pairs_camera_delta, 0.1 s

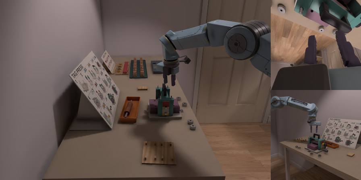R 173 -33 944, 13 86 49, -67 -28 68, 35. Base. Camera 529, -3 -91 -41

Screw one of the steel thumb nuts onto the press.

position x=+12 y=+19 z=-11 rotation rx=-0.3 ry=+23.9 rz=+11.9 grip=+1 | base forward=+0 left=+0 turn_left=+0.0
